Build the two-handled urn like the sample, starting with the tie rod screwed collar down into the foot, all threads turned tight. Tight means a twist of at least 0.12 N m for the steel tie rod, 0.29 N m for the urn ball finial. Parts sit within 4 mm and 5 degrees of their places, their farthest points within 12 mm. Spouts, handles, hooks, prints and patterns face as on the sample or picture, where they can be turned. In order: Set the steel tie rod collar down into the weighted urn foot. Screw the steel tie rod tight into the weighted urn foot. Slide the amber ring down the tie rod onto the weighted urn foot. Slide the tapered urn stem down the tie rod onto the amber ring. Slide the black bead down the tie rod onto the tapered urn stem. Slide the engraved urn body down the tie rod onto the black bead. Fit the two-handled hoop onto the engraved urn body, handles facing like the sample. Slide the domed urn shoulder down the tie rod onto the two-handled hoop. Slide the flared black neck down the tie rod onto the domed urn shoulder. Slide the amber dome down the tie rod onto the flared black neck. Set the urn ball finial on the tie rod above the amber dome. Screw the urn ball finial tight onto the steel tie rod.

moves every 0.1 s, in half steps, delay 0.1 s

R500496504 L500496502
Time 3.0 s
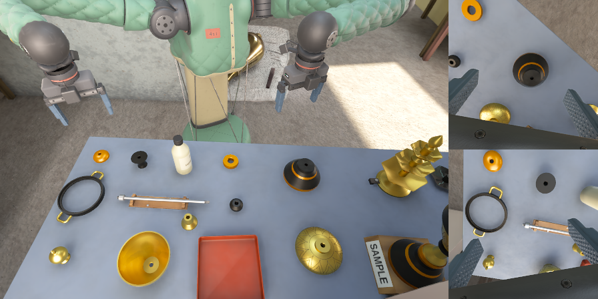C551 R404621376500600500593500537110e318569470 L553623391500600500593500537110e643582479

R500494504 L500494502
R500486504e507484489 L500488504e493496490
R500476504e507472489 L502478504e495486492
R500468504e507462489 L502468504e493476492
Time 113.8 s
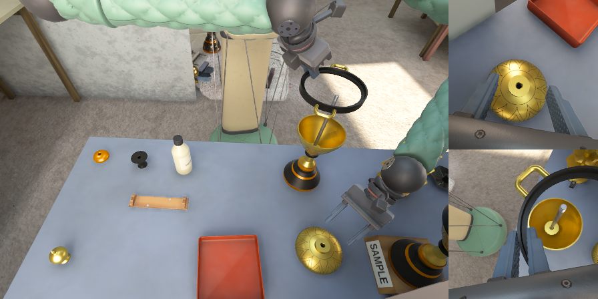C551 R557591385546582534559501419011e407546399 L576664310447577465445500583062e677572423

R513518513497454499500
R503516508497468499500
R497508503497484499500
hold
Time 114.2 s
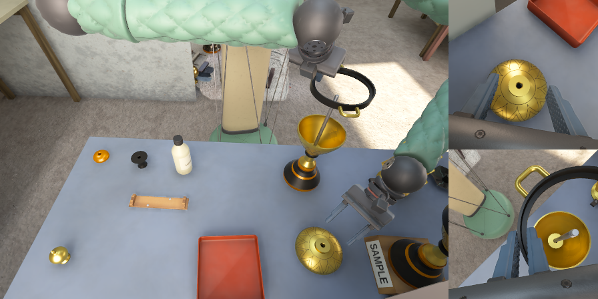C551 R560595388534582547581500442011e418550393 L576664310447577465445500583062e677572423

hold
R499496503
hold
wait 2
R497498503
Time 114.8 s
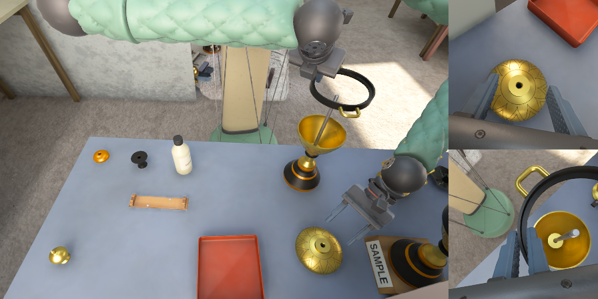C551 R559596387533582546582500442011e418551393 L576664310447577465445500583062e677573423

hold
hold
hold
R500518500e507516496
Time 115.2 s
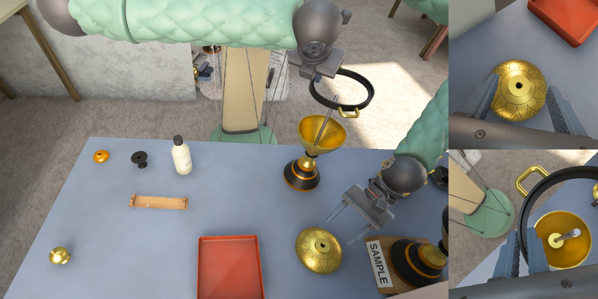C551 R559596388533582546581500442011e418551393 L576664310447577465445500583062e677572423

R500542500e509524495
R499568503e509540495 Le485518494
R498586501e511556496 L497502503
R498590501499498496500e510558499 L491518499
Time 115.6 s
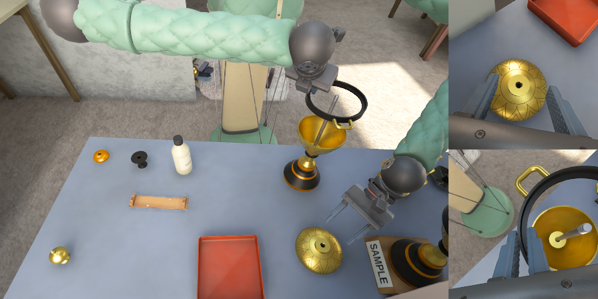C551 R559605387533582546581500442011e418555393 L576665310447577465445500583062e677572423

R498590501e512552498 L486544496
R498580501497500499500 L481560494
R500562500 L479566494498500501500
R500538500 L485552492
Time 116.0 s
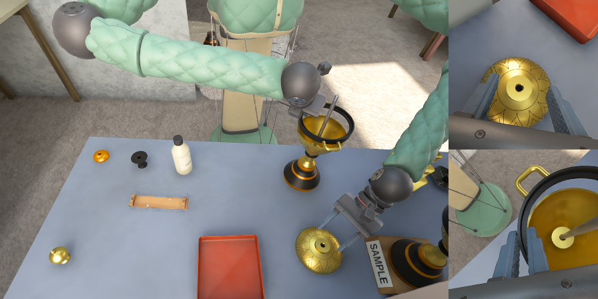C551 R559627387534582547582499443011e419565393 L573675308446577465445499583062e673578422

R499526504 L488542496
R499516504 L491528499
R499512503 L494518500
R501506502499500498500 L494508502
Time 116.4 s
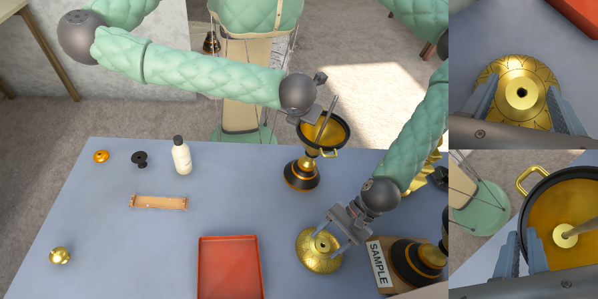C551 R559633387534582546582499443011e419569393 L571685307446576464445500583062e668586420

R501500502
L500496500
hold
R501496502
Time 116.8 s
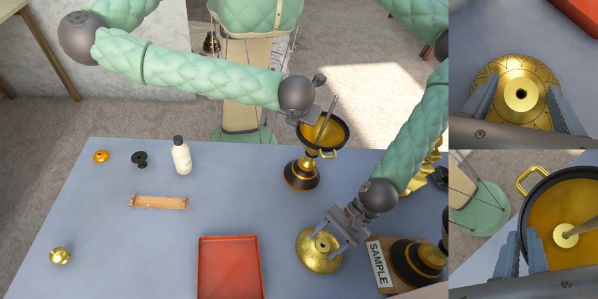C551 R559634387534582546582498443011e419569393 L570686307446576464445500583062e667587420

hold
hold
hold
R499496503
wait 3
R501496502499500498514 L499496503500502500460
R501498502500500500500 L499496503500502500460
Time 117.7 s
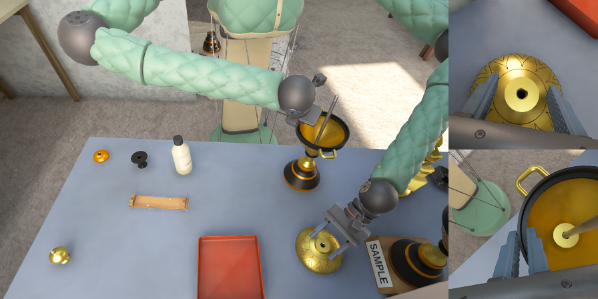C551 R559634387534582546582499443011e419569393 L570686307446576464445500583062e667587420

R501498502 L499496503500500500460
L499496503500498500460
R501498502500500500504 L499496504499500498490
L499496504500500500490
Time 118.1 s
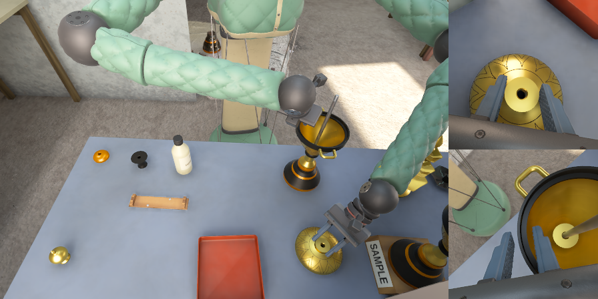C551 R559634387534582546582499443025e419569393 L570686307446576465445500584042e667587420

L501496502500500500490
hold
hold
hold
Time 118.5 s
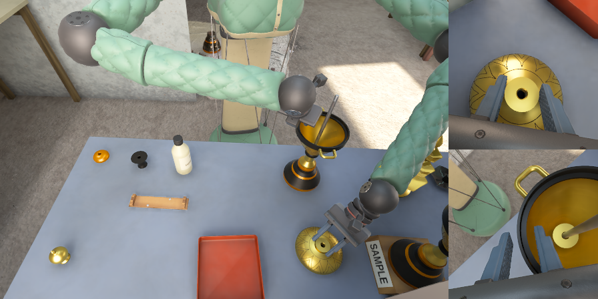C551 R559634387534582547582499443029e420570393 L570686307446576465445500584042e667588420

hold
R491474490 L499480503
R480454477 L499464503
R470448474 L499442504
R461454479502498499540 L501430508
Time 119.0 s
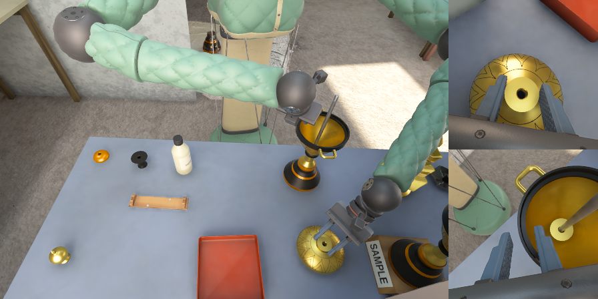C551 R556628383534582546582499443029e418567394 L570681307446577465445500584042e668585420

R436466483504498499540 L504414507
R410482488506498498540e441502532 L505412509500504500500
R394494493506498498539e435500539 L504412511500506500500
R389500497504498499500e432502544 L507410515500506500500
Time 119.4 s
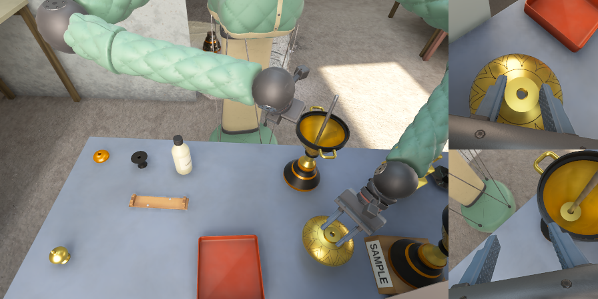C551 R540622379534580549583500444069e407565399 L571664308446577466447500585042e673575421

R392506500502498499500e434510547 L510412518500508500500
R392510500502498499500e438512548 L513412519500510500500
R393514502e440506549 L516416522500510500500
R393516502503498501500e443508550 L516414524498512501500
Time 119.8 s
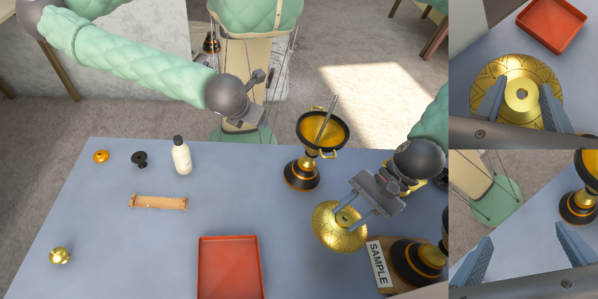C551 R516625379535579551583499445080e390565411 L574646312444577469452500588042e679566425

R396516503e449504549 L518416528499512503500
R396518503e454504547 L519418532501512502500
R396518503e457506548 L521420533500512500500
R394522506502498499500e461504547 L522420535500514500500
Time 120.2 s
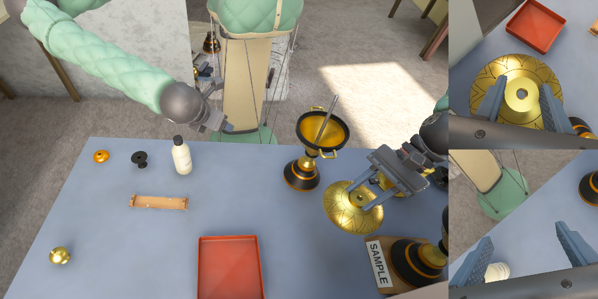C551 R493629379534578552584500445080e376565425 L577628318441576474460500592042e686560430

R394522506 L521420537500514500500
R394524506 L522422541500514500500
R397526507 L523424545500514500500
R397528507 L523426549500516500500e516478518
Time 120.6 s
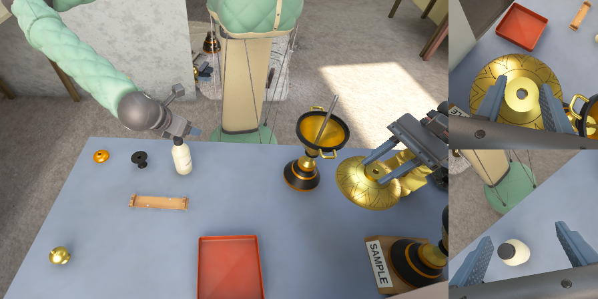C551 R469635380534578553584500446080e365565439 L581611326439577480470501595042e693554436

R399530506e477500537 L519428551501516502500
R399532506e480498534 L518428555501516502500
R403534507e484502528 L512436561500518500500
R399538508e486506528 L509440565500520500500
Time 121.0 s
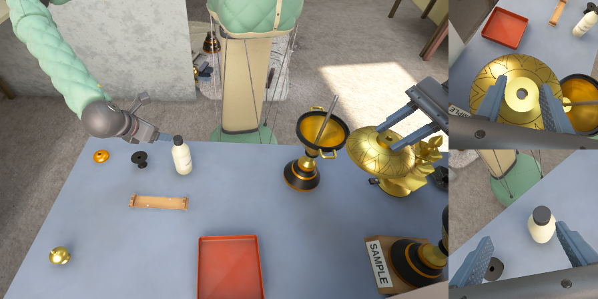C551 R446642381534578553584500446080e357564451 L585596337437576488481500598042e699548443

R404542511499500503500e489504523 L497454566500520500500
R409550511 L490464564500520500500
R418560513 L489478554502516499500
R434566516499500503500 L489488537501510502500
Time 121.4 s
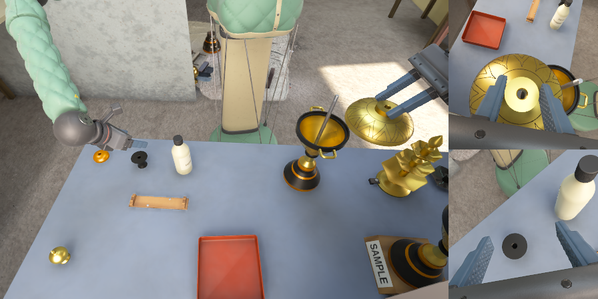C551 R425653383534578553584500446080e353564460 L584588351436577497496501600042e703545448

R459560516497502503500 L494496519501506502500
R485544511
R498524507 L503496503
hold
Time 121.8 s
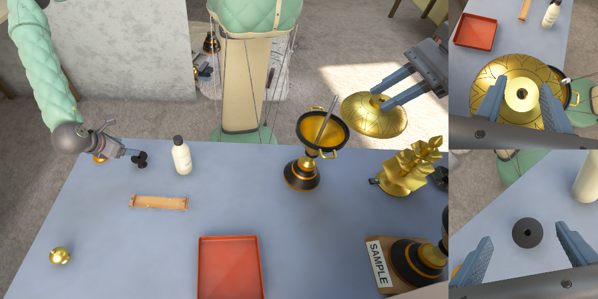C551 R417665385534579552583501445080e352567462 L582587354436576500500500600042e704546449

R501496504
hold
hold
hold
